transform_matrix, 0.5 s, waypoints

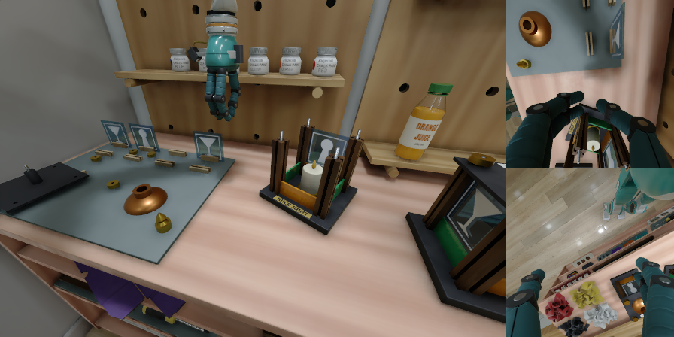R 269 -327 386, 0 0 -100, 0 100 0, 126, tips 0 -75 146, 12 74 147, -12 74 147. L 442 418 197, -1 0 -100, 94 35 -1, 17, tips 0 18 146, 12 -16 146, -12 -16 147. Base. Head 45 32. Camera 171 63 317, 60 60 -53, 71 -71 0
right matrix: -1.000 -0.002 0.000 0.269 -0.002 1.000 0.002 -0.327 0.000 0.002 -1.000 0.386; gripper: 0.126; thumb: 0.000 -0.075 0.146; index: 0.012 0.074 0.147; middle: -0.012 0.074 0.147
left matrix: -0.351 0.936 -0.011 0.442 0.936 0.351 -0.001 0.418 0.003 -0.010 -1.000 0.197; gripper: 0.017; thumb: 0.000 0.018 0.146; index: 0.012 -0.016 0.146; middle: -0.012 -0.016 0.147
base: 0.000 0.000 0.000
head: 0.785 0.559

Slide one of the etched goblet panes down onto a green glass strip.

right matrix: -1.000 -0.002 0.000 0.270 -0.002 1.000 0.001 -0.326 0.000 0.001 -1.000 0.386
left matrix: -0.484 0.875 0.021 0.456 0.875 0.484 0.012 0.549 0.000 0.024 -1.000 0.139
head: 0.783 0.559
